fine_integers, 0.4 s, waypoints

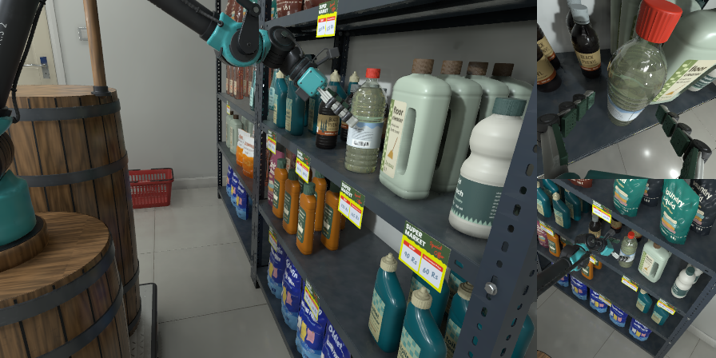R 214 760 999, 39 68 -61, 87 -50 0, 107. Camera 937 311 1130, -89 29 -34, 29 95 4
21367,75985,99876,-21499,-12470,-10513,10703

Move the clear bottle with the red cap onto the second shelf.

23060,78869,99194,-21489,-12478,-10506,10704
